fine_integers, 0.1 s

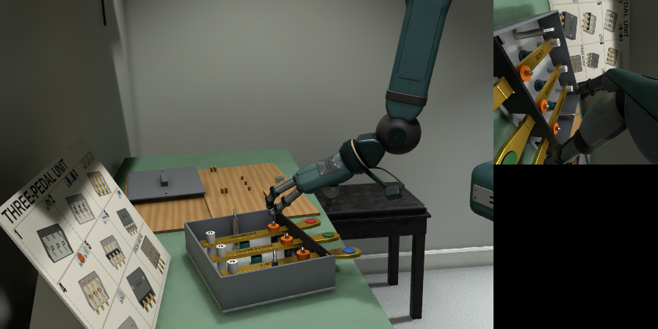R 375 377 895, 61 8 -78, 5 99 15, 96, tips 15 -12 123, 24 105 125, 6 106 125. Base. Camera -538 797 1261, 91 -31 -27, -34 -94 -4
37479,37679,89514,1262,24761,1586,9600,1515,-1180,12291,2355,10511,12453,649,10603,12512,0,0,0

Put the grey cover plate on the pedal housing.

37457,37650,89520,1256,24765,1592,9600,1565,-1248,12254,2319,10579,12396,664,10671,12504,204,0,-37
